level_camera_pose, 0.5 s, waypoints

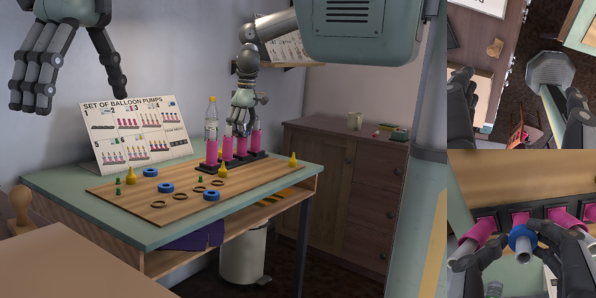R 81 288 1297, -1 100 0, -68 0 -73, 40, tips 0 -28 145, 23 16 145, 0 30 147, -23 20 146. L -185 75 519, 0 100 0, 47 0 88, 126, tips 0 76 145, 23 -74 147, 0 -74 147, -23 -74 147. Base. Camera 398, 1 26 96, 100 -5 0
R520572574499600500432500427040t500500500i500500500m500500500r500500500 L454519380500600500547500588126t500500500i500500500m500500500r500500500 B500500500

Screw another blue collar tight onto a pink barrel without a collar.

R518559572500600500431500427052t500493500i500517501m500506499r500513500
